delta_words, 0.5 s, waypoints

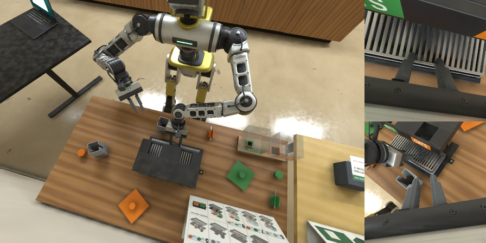R -210 699 357, 36 71 -61, -87 0 -50, 20. L -43 866 230, -13 84 -53, -97 0 25, 40. Base. Camera 933, 0 92 39, 100 1 0

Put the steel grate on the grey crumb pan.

R right 0 L down 14 tipaway 0 close 12 B500500500
